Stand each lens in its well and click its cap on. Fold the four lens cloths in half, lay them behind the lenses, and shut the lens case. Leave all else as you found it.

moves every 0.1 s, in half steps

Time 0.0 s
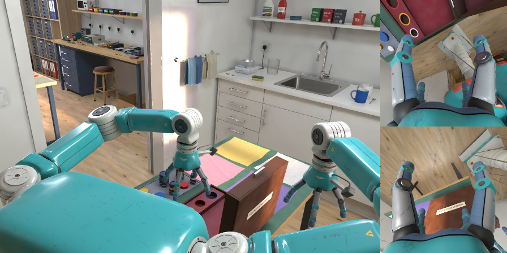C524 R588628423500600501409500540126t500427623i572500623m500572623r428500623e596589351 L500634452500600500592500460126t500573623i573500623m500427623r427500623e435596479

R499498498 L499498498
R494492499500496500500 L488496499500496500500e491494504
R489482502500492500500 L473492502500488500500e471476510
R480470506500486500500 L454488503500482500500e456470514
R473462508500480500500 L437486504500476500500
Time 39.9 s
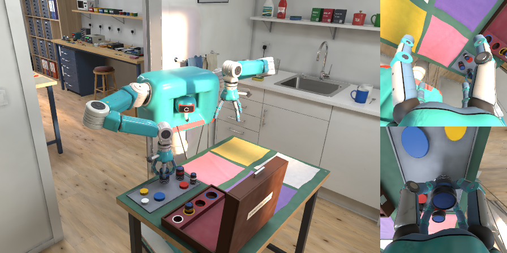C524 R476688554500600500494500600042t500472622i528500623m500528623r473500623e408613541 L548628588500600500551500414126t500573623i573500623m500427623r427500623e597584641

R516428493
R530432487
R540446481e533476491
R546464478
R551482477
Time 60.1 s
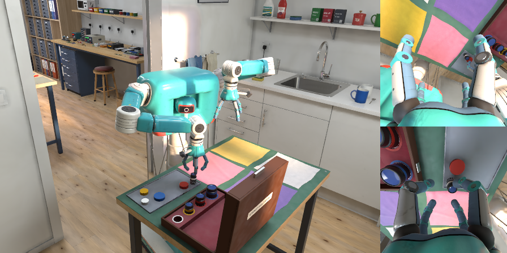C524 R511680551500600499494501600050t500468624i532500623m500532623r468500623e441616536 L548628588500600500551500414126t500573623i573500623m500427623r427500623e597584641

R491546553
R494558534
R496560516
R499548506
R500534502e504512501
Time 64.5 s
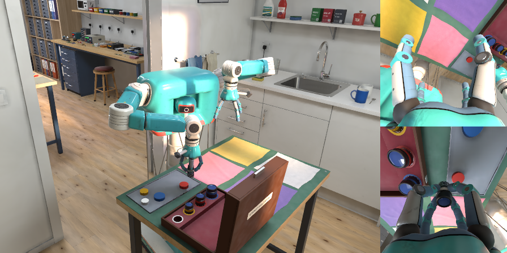C524 R506675539500600500494500600025t500482623i519500623m500520623r481500623e434613536 L548628588500600500551500414126t500573623i573500623m500427623r427500623e597584641

R483498432
R484498430
R482498428
R483496426
R483496426
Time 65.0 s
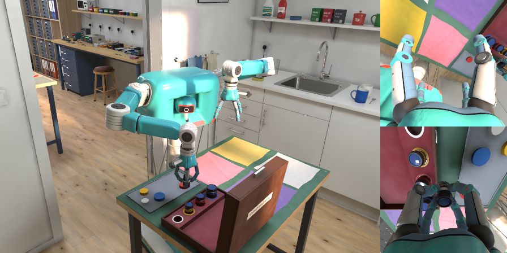C524 R502675519500600500494500600025t500482623i519500623m500520623r481500623e431613536 L548628588500600500551500414126t500573623i573500623m500427623r427500623e597584641

R482498428
R484498428
R486496431
R485498433
R483506434
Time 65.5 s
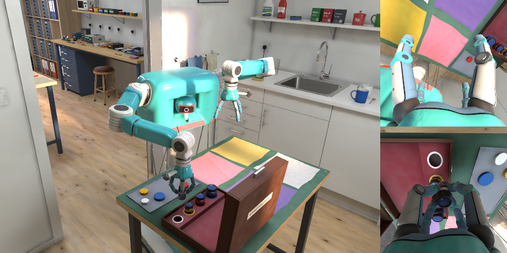C524 R498676499500600500494500600025t500482623i519500623m500520623r481500623e434615536 L548628588500600500551500414126t500573623i573500623m500427623r427500623e597584641

R484518437
R486534445
R491544461
R494540480
R497532495
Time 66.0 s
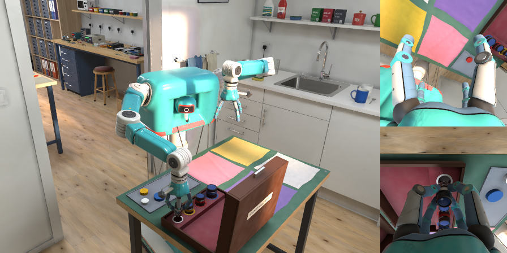C524 R495686488500600500494500600025t500482623i519500623m500520623r481500623e441621536 L548628588500600500551500414126t500573623i573500623m500427623r427500623e597584641

R498516501
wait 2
R500496502
hold
R500498502
R500502502
R498504501
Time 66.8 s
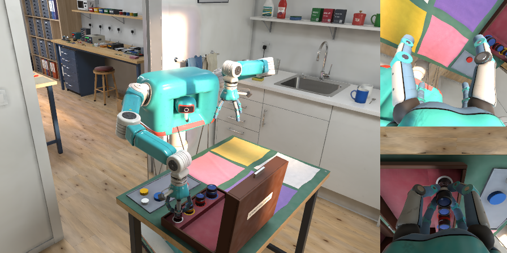C524 R495688488500600500494500600025t500482623i519500623m500520623r481500623e441622536 L548628588500600500551500414126t500573623i573500623m500427623r427500623e597584641

R498506501
R498508501
R498508501
R498508501
R500508502
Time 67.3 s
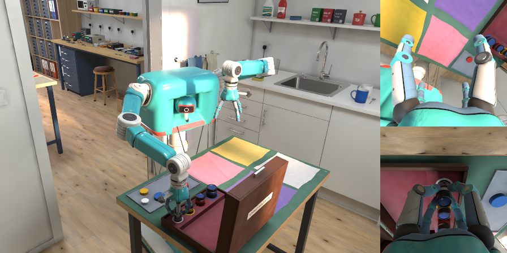C524 R495691488500600500494500600025t500482623i519500623m500520623r481500623e441624536 L548628588500600500551500414126t500573623i573500623m500427623r427500623e597584641

R500508502
R500506502
R500506502
R500508502
R500508502
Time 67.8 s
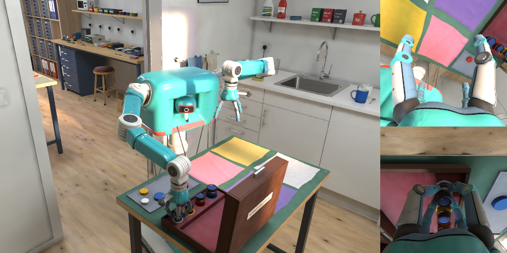C524 R495694488500600500494500600025t500482623i519500623m500520623r481500623e442626536 L548628588500600500551500414126t500573623i573500623m500427623r427500623e597584641

R500508502i477501487m501475487r522501487
R500508502
R498508501
R498508501
R500496502
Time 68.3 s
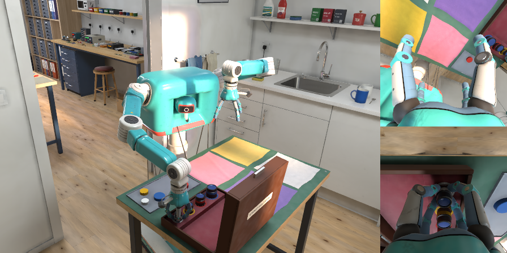C524 R495696488500600500494500600025t500482623i519500623m500520623r481500622e442627537 L548628589500600500551500414126t500573623i573500623m500427623r427500623e597584641

hold
hold
R498496501i477501487m501475487r522501488
hold
hold
Rt500515493i479501489m501478489r520501490
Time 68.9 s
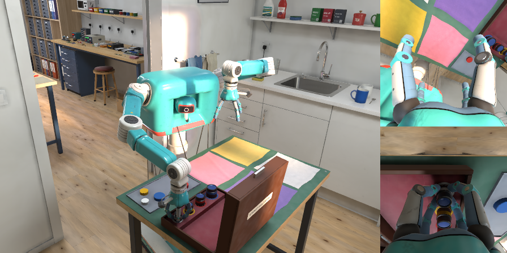C524 R495696488500600500494500600025t500482623i519500623m500520623r481500623e442627536 L548628588500600500551500414126t500573623i573500623m500427623r427500623e597584641

Rt500507497i490501496m501489496r509501496
Rt500499500i501500500m500500501r499500500
Rt500498500i502500500m500502500r498500500
Rt500497500i503500500m500503500r498500500
Rt500497499i503500499m500503499r497500499
Rt500490500i509500500m500509499r491500500
Rt500490500i509500500m500509499r490500500
Rt500492500
